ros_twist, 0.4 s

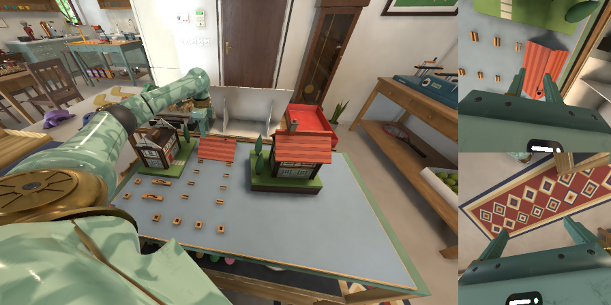R 229 -489 243, 1 -1 -100, 95 33 0, 110. L 511 496 153, -1 0 -100, 87 49 -1, 36. Base. Head 39 42. Camera 140 53 536, 58 47 -67, 63 -77 0

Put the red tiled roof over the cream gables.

right_twist: {linear: {x: 0.000, y: 0.000, z: 0.000}, angular: {x: 0.00, y: 0.00, z: 0.00}}
right_gripper: {position: 0.110}
left_twist: {linear: {x: 0.112, y: -0.052, z: -0.064}, angular: {x: 0.00, y: 0.00, z: 0.00}}
left_gripper: {position: 0.036}
cmd_vel: {linear: {x: 0.000, y: 0.000}, angular: {z: 0.000}}
head: {pan: 0.00, tilt: 0.00}
